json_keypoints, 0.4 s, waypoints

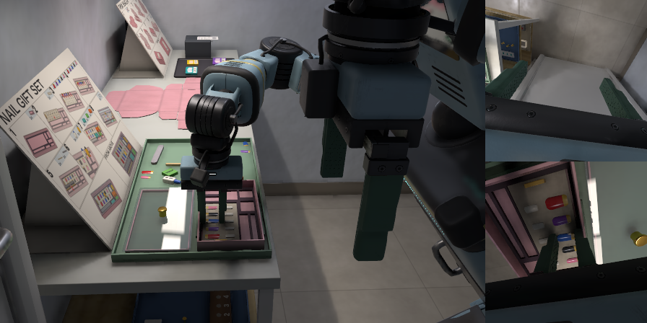R 507 -168 25, 0 0 -100, 100 0 0, 25. L 387 261 332, 0 0 -100, 0 100 0, 110. Base. Camera 494 582 536, -5 -88 -46, -100 5 2
{"right": {"points": [507.0, -168.2, 144.9, 484.9, -168.1, 24.9, 529.9, -168.0, 25.0]}, "left": {"points": [386.9, 261.0, 452.4, 387.0, 326.0, 332.4, 387.0, 196.0, 332.4]}, "base": [0.0, 0.0, 0.000]}

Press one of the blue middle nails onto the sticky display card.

{"right": {"points": [506.8, -164.9, 145.0, 486.0, -164.8, 24.9, 528.5, -164.7, 25.1]}, "base": [0.1, 0.0, 0.000]}
